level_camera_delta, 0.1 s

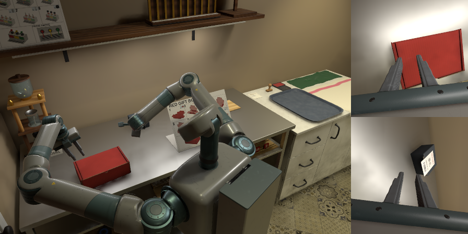R -251 875 1311, -12 64 76, 13 -75 65, 30. L -527 856 1043, 14 95 28, 85 -26 45, 36. Base. Camera 1871, -1 52 85, 100 3 0

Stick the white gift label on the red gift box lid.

R508522585525477484500 L470496500498499503500 B500500500
